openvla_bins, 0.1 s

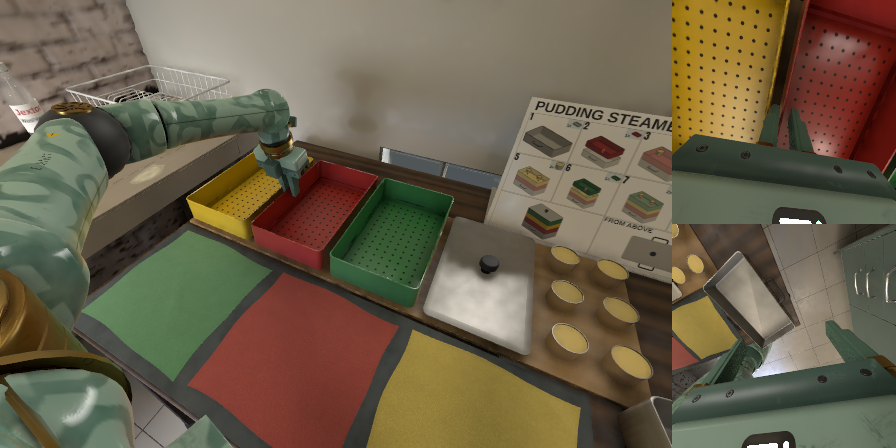R 543 172 34, 0 74 67, 79 41 -46, 110. L -109 -85 734, 10 61 79, 88 31 -35, 14. Base. Head 38 42. Camera 1268, 0 -74 -67

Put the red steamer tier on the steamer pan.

128 128 128 128 128 128 255 129 131 130 128 128 128 33 128 128 128 128 128
